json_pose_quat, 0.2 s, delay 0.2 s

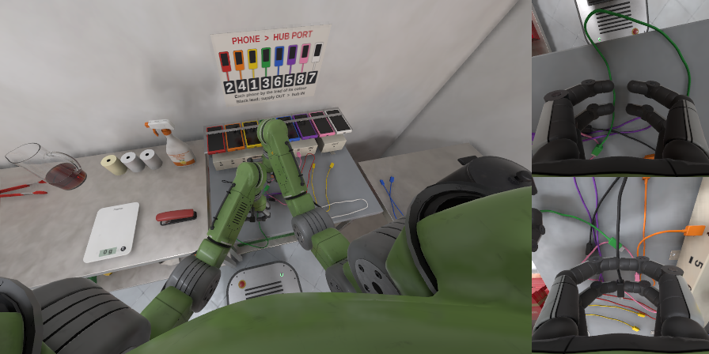R 493 -118 92, 0 0 -100, 100 -1 0, 0, tips 20 -6 129, 18 4 128, -18 11 129, -18 -11 130. L 348 -20 37, -17 4 -99, 21 98 0, 16, tips 18 16 131, 18 -16 131, -18 -16 131, -18 16 131. Base. Camera 100 -14 737, 52 -11 -85, -20 -98 0
{"right": {"position": [0.493, -0.118, 0.092], "rotation": [0.001, -0.709, -0.705, 0.002], "gripper": 0.000, "thumb": [0.020, -0.006, 0.129], "index": [0.018, 0.004, 0.128], "middle": [-0.018, 0.011, 0.129], "ring": [-0.018, -0.011, 0.130]}, "left": {"position": [0.348, -0.020, 0.037], "rotation": [0.085, -0.106, -0.991, -0.010], "gripper": 0.016, "thumb": [0.018, 0.016, 0.131], "index": [0.018, -0.016, 0.131], "middle": [-0.018, -0.016, 0.131], "ring": [-0.018, 0.016, 0.131]}, "base": [0.000, 0.000, 0.000]}

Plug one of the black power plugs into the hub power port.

{"right": {"thumb": [0.019, 0.015, 0.111], "index": [0.018, -0.026, 0.100], "middle": [-0.018, -0.021, 0.101], "ring": [-0.018, 0.021, 0.101]}, "left": {"position": [0.359, -0.032, 0.004], "rotation": [0.077, -0.106, -0.991, -0.010], "gripper": 0.019, "thumb": [0.018, 0.017, 0.131], "index": [0.018, -0.017, 0.131], "middle": [-0.018, -0.017, 0.131], "ring": [-0.018, 0.017, 0.131]}}
